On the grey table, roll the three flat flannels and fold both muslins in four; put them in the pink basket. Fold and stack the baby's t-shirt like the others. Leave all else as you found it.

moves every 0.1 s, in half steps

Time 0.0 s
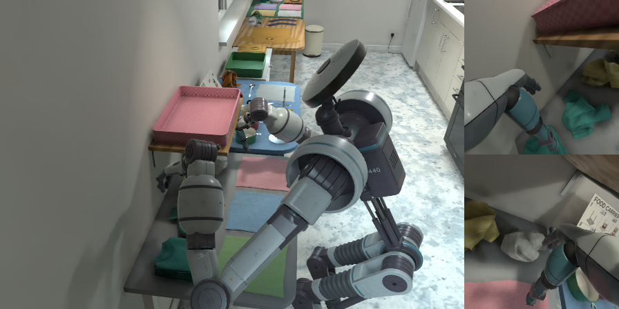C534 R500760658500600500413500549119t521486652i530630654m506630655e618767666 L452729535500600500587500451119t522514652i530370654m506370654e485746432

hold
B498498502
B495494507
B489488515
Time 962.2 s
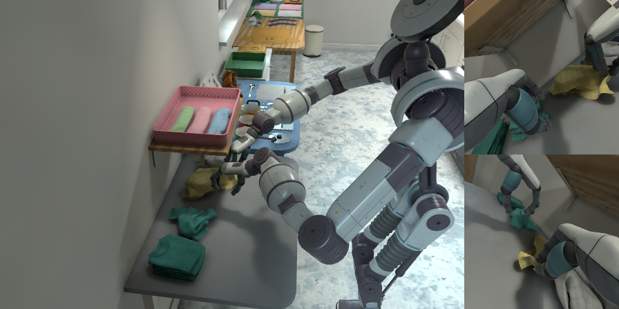C534 R500770626474595483421469447000t521544654i530563655m505562655e628695706 L492760579473596504591527469050t521477653i530407654m506407654e565711457

hold
hold
hold
R519490507502502500500 L508498495500502498500
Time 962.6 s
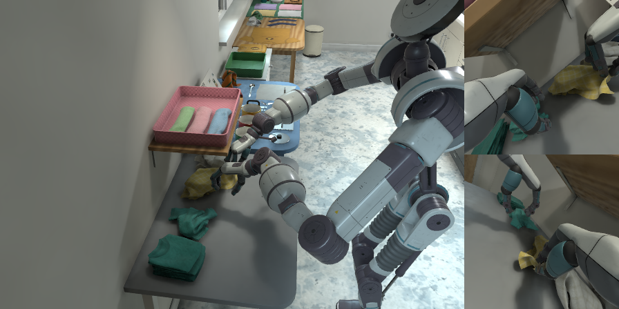C534 R501770627474595483421469447000t521544654i530563655m505562655e629695706 L492760579473596504591527469050t521477653i530407654m506407654e565711457

R537478513502504498500 L515496491500504498500
R549470517502506498500 L521494489502504498500
R549472517502506496500e540476523 L523494488502504496500
R547474517502506496500 L521496489502504496500
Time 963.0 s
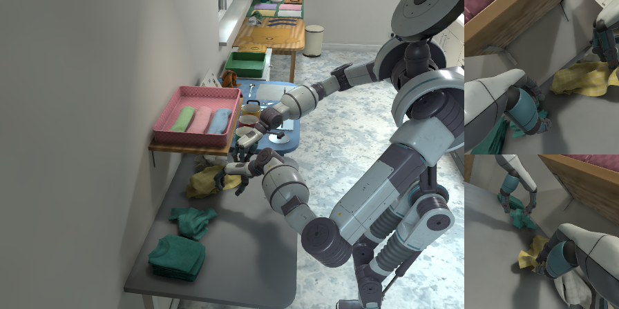C534 R510764630476596486418472450000t521544654i530563655m505562655e637692710 L497758577475597505591525467050t521477653i530407654m506407654e567710453

R543472517502506496500 L517496489502504496500
R547476515502506496500 L519500489502504496500
R547472517502506496500 L519496489502504496500
R547472515502506496500 L519494489502504496500
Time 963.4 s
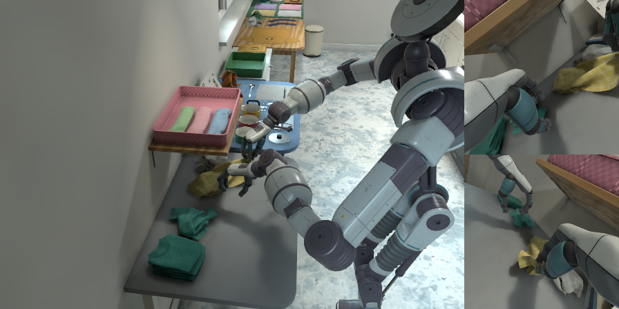C534 R520758634477597488415474453000t521544654i530563655m505562655e645687714 L501758574478597507590524464050t521477653i530407654m506407654e568709449

R543470515502506496500 L519494491502504496500
R539468513502506496500 L517496489500504496500
R535466512502506494500 L515496489500506498500
R533464510504506494500 L513496491498506498500
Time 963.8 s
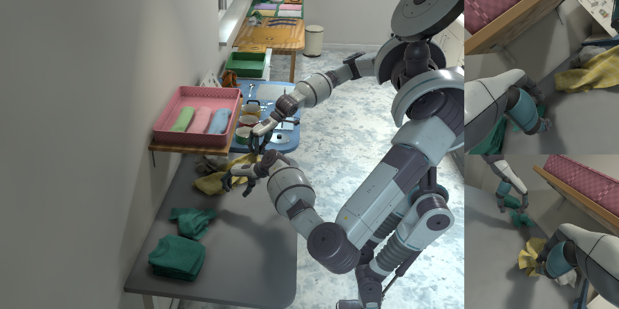C534 R528752636480597490413478457000t521544654i530563655m505562655e652681718 L504757572480598508589522461050t521477653i530407654m506407654e570708446

R533462508503506492500 L513496489498504498500e497486484
R533462508503506492500 L513496489500504496500
R531460510504506494500 L515496489500504496500
R531460508502506494500 L515496491500506498500
